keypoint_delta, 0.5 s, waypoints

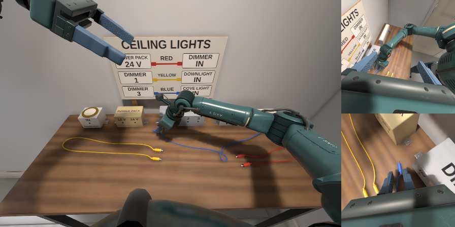R -49 462 419, -47 86 19, 38 0 93, 26. L -96 81 296, 80 60 7, 8 1 -100, 110. Base. Head -12 42. Camera 512, 0 67 74, 100 0 0

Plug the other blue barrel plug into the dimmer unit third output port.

R485537506500499512508500508 L500500500
